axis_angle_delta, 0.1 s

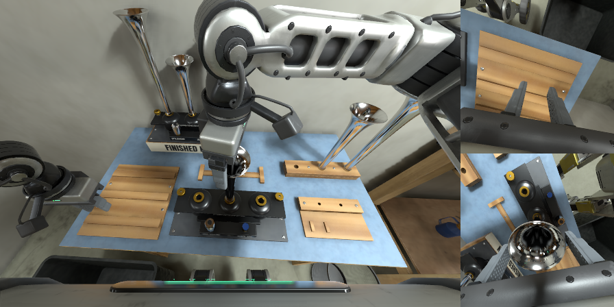R 298 2 262, 0 0 -100, -96 27 0, 92. L 263 364 98, 0 0 -100, -2 100 0, 36. Base. Head 0 52. Camera 116 0 519, 62 0 -78, 0 -100 0

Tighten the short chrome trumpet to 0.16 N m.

right position: 0.0 0.0 0.0; rotation: 0.00 0.01 1.00 6.5
left position: 0.0 0.0 0.0
base: 0.0 0.0 0.0
